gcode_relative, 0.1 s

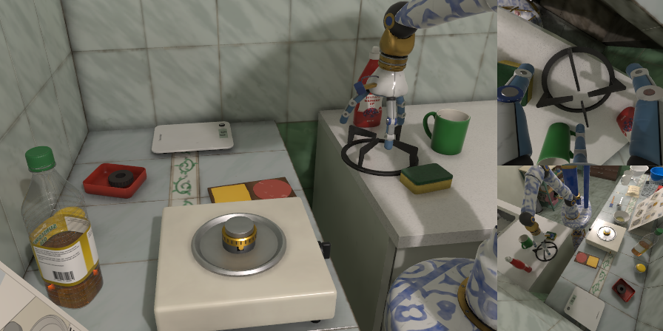R 508 -166 91, 7 4 -100, 86 -51 4, 142, tips 0 -82 146, 71 41 146, -71 41 146. Camera -135 630 552, 72 -48 -50, -56 -83 -1

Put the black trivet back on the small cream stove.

G91 G1 X-1.6 Y-2.1 Z0.7 A-0.2 B0.2 C2.4 S142.1
